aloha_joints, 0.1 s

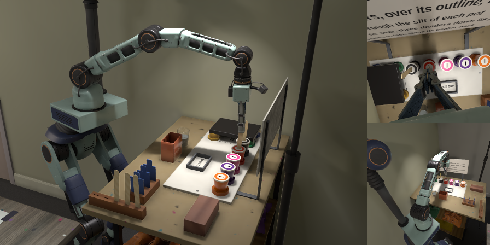R joints -18 55 5 47 -4 75 -3, 669 239 167, 6 3 -100, 42 -91 0, 1. Torso joints 328. Base. Camera 1317 -922 775, -57 71 -41, 77 64 2
[-0.321, 0.956, 0.090, 0.817, -0.074, 1.302, -0.050, 0.00, 0.328, 0.000, 0.000, 0.000]

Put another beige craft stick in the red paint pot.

[-0.320, 0.956, 0.090, 0.833, -0.074, 1.286, -0.049, 0.00, 0.328, 0.000, 0.000, 0.000]
